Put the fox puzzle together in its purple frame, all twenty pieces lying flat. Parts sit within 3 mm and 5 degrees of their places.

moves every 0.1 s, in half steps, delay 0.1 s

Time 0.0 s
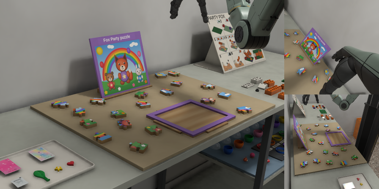C520 R553567663500600500409500541115t519487648i527625649m505626650r484626645e599567594

hold
Rm500498500
Ri497500500m500477498r500488501
Ri495500500m501448482r500451492
Ri493500499m502437455r502431465
Rm502456451r503443438
Rm502482466r504475447
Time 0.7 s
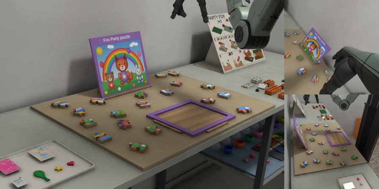C520 R553567663500600500409500541091t519487648i522623649m506570628r483574634e599567594

Rm501496487
Rm500498492r500500492
Ri500501500m500500495
R495514507498506500500t500503501i500497500m500500496
R489536518496514501500t500507501i500493500
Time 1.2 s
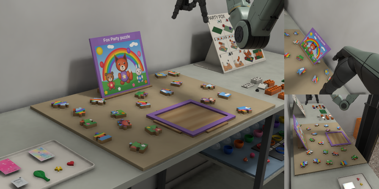C520 R553567663500600500409500541080t520487647i520621650m508552591r487549580e599568594

R483556529496520503500t500510501i500491500
R480566536497524505500t500510500i500491500
R478572538497526505500t500510500i500491500
R479574540496526503500t500510500i500490498
R479574540497528505500t500510500i500489492
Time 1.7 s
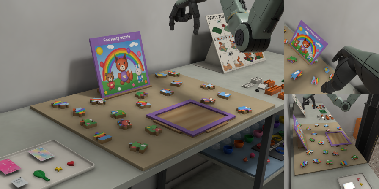C520 R548582670497600495418500557060t520501649i520607650m508553590r487549580e599570590

R476574539497528505500t500510495i501490486
R478574538497528505500t500511488i501492486
R479572540499528506500t501510484i501497492
R479574540499528506500t501505490i501498495
R478574538499528506500t500503494i500499499
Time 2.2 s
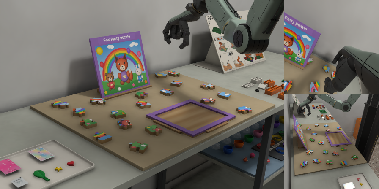C520 R542603681492599491435501576034t521519637i521591634m508553590r487549580e597570588

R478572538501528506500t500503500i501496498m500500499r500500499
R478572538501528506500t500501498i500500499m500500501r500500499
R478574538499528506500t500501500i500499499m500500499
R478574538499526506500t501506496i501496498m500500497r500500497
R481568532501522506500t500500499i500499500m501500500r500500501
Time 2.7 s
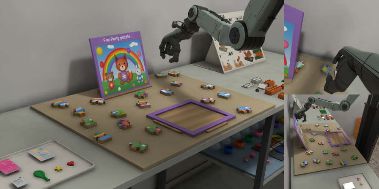C520 R536624692484598491457502590029t521522632i522589631m508552590r487549579e594568592

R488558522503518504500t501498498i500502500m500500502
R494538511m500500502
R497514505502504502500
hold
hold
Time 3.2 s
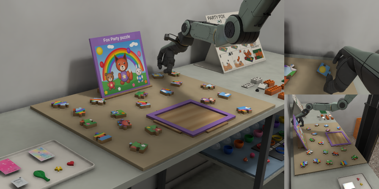C520 R533636697480598493469501595030t522522629i522590630m508553590r487549580e590564596

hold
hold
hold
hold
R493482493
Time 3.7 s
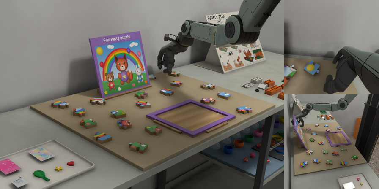C520 R533636697480598493469500595030t522522629i522590630m508553590r487549580e590564596

R479468485500504500500
R456478471500508500500
R440500460500510500500
R451520466
R472530481500504500500
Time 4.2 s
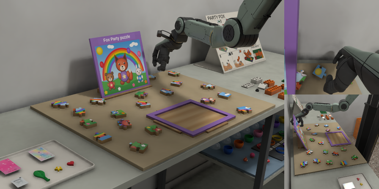C520 R524632692479598494474500597030t522522629i522590630m508553590r487549580e588566591

R488522492500502500500
hold
hold
hold
R493510497
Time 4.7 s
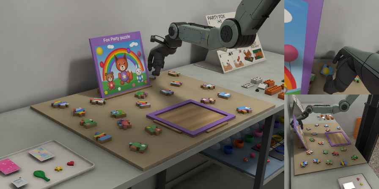C520 R520637689480598495476500597030t522522629i522590630m508553590r487549580e586566590

R487520496
R489522498
R496520499
R500512498
hold
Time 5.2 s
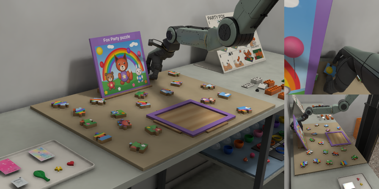C520 R518641689480598495476500597030t522522629i522590630m508553590r487549580e584565591

hold
Rt500502499i500498500
Rt500505499i500495500
hold
Rt500504500i501495500
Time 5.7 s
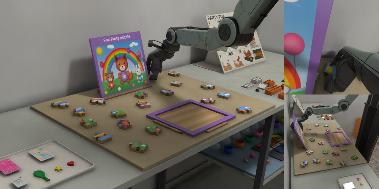C520 R518642688480598495476500597025t522525628i522586630m508553590r487549580e584565591

Rt500503500i501495500
Rt500503500i500495500
Rt500500499i500499500
Rt501504499i501495498m500500497r500500497
Rt501509497i502491496m500499496r500500496
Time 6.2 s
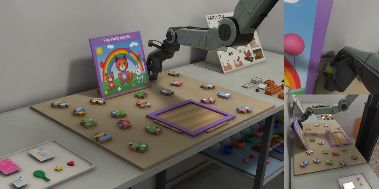C520 R518641688480598495476500597021t522527629i523582631m508553590r487549580e584565591

Rt501510497i502490496m500500496
R500498500t501512496i502488495m500500496r500500496
R500488500m500500496
R504476499m500500496r500500497
R519464495m500500496r500501497
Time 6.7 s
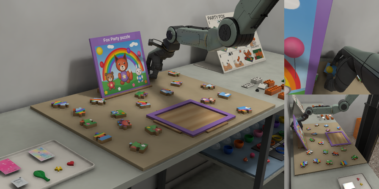C520 R518640688480598495476500597020t522528629i523582631m508552583r487549574e584566591

R538456487500502500500
R549462465500512500500m500500496r500501497
R548478441500520500500
R527490422498530500500i501488496m500501498r500501497
R502496410498538500500
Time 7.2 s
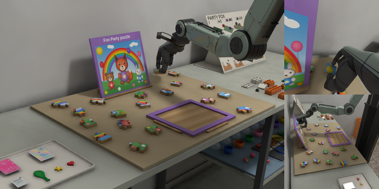C520 R529631679479598498487499599020t523528629i523582631m508552577r487550569e592573579

R490500406498544500500
R488502407498544500500i502488495m500501499r499501499
R487500405498544500500
R488500399500548500500
R488500397500550500500
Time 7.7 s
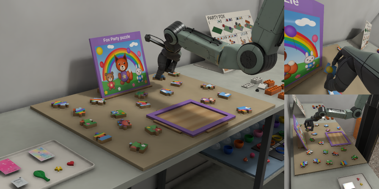C520 R527630653478597507529500596021t523528629i523582631m508554576r486552567e596579560

R485500393500550500500
R485500391498550500500
R486500395498548500500
R487500403498546500500
R488500423498538500500
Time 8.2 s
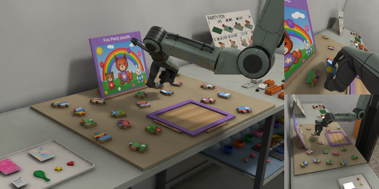C520 R523630625482597518570500572021t523528629i523582631m508554576r486552567e594579553

R490500445498526500500
R495500470498514498500
hold
hold
hold
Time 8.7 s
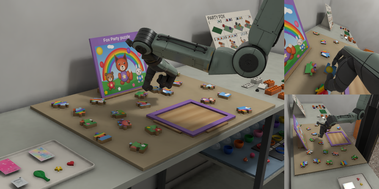C520 R522630615485597521581500559021t523528629i523582631m508554576r486552567e589578552

R500500498 B500500504
B500500516
B500500531
R498500498 B500500541
B500500544
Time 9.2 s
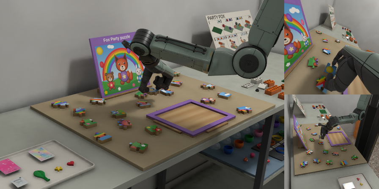C520 R517630608484597519577500564021t523528629i523582631m508554576r486552567e588578550

R500500498 B500500539
B500500527
B499500512
R501500504 B491500502
B478500499
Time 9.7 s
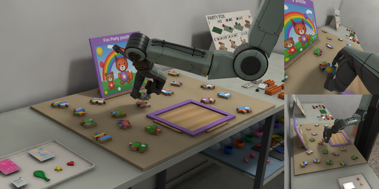C520 R511630595482597518570500571021t523528629i523582631m508554576r486552567e587578545

B466500499
B460500499
B461500500
R500500500 B469500500
Rt499511496 B483500500
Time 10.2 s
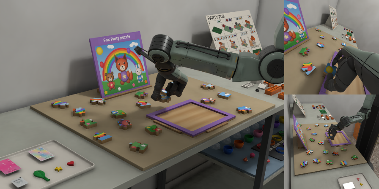C520 R530629591482597518570500571021t523528629i523582631m508554576r486552567e604578541

hold
hold
hold
hold
R504498497
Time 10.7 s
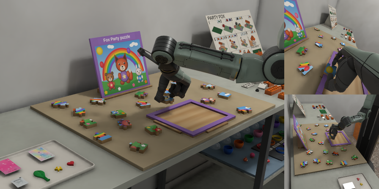C520 R531630590482597518570500571021t522528629i523582631m508554576r486552567e608578540

R497502484
R490508467
R485514452
R486516446
R493520461
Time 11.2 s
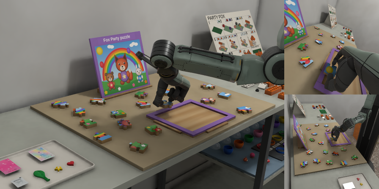C520 R529632582482597518570500571021t522528629i523582631m508554576r486552567e607578538

R497524480
R497516492
hold
hold
hold
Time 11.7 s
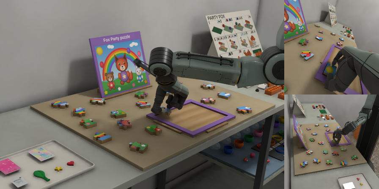C520 R528636578482597518570500571021t522528629i523582631m508554576r486552567e606578537

R502502502
R500504502502500500500
R500504502504502499500
hold
R500502500
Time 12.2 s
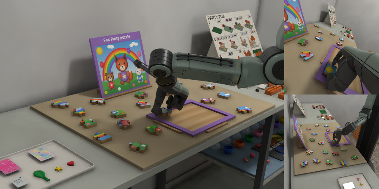C520 R529636578483597519571498571021t522528629i523582631m508554576r486552567e605578537

R500506500
R500506500
R500506500
hold
R500504500
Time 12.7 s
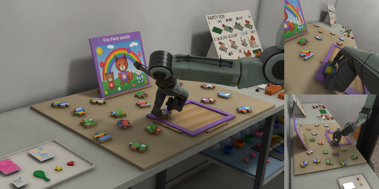C520 R529638578483597520571498571021t522528629i523582631m508554576r486552567e605578537

hold
hold
hold
R498502500
hold
R500504500
